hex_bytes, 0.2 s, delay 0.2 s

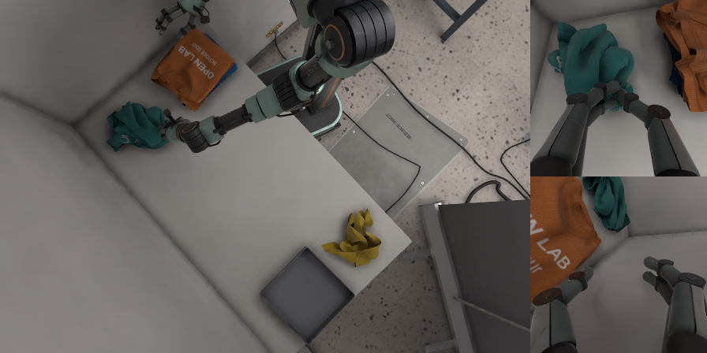R -294 1128 580, -70 49 -52, -45 -87 -21, 70, tips 0 -45 145, 12 43 146, -12 43 146. L -324 1241 304, -55 77 33, 72 23 66, 0, tips 0 4 145, 12 -7 148, -12 -8 145. Base. Camera 1322, 0 99 10, 100 0 0

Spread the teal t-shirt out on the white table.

8008008008008008007058008008008008008008008008008217BE7707DE7F4802FFF800800800800800800800800800800800800
